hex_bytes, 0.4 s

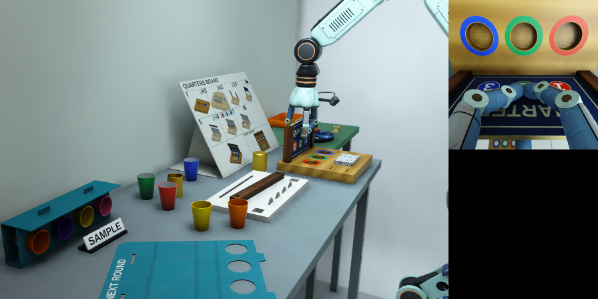R 241 308 1297, -1 100 1, -87 0 -49, 5, tips 0 -8 146, 7 4 146, -13 8 146. Base. Camera 398, 0 26 96, 100 -1 0

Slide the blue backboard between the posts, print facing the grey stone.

800800800800800800C7580076181189685A8107A383580B800800800
